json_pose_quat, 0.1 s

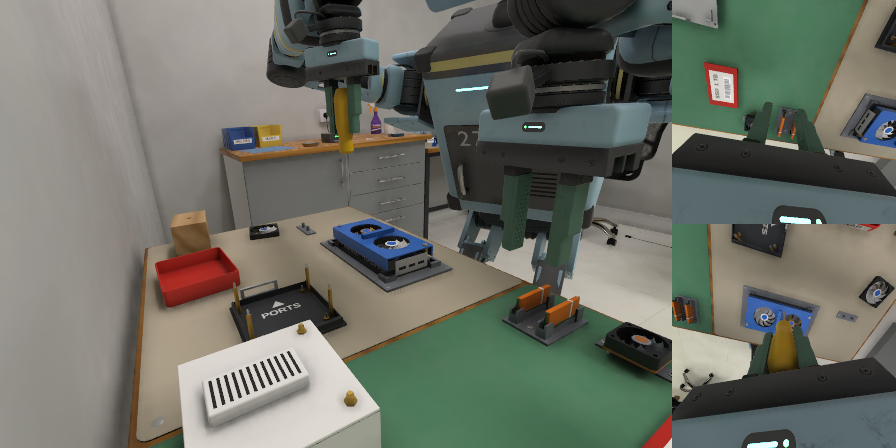R 476 -141 251, 0 0 -100, 14 -99 0, 27. L 578 176 146, 0 -1 -100, -35 -94 1, 33. Base. Camera 912 239 274, -69 -65 -32, -67 74 -6
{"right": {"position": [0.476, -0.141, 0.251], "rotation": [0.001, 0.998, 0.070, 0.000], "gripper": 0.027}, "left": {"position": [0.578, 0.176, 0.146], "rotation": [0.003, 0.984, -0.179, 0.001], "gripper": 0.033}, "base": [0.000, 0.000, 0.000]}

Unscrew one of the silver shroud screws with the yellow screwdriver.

{"right": {"position": [0.453, -0.083, 0.251], "rotation": [0.001, 0.997, 0.076, 0.000], "gripper": 0.000}}
